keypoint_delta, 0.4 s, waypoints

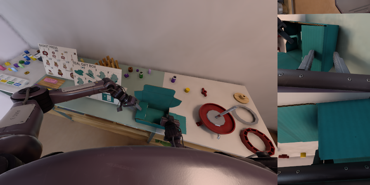R 215 658 258, 18 65 73, -97 0 24, 2. L -13 626 299, 59 79 -17, -76 62 21, 48. Base. Head 0 54. Camera 701, 0 81 58, 100 0 0

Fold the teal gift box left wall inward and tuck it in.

R498510500492500501501500498 L526504472487502566489522566 B500500500 E499500
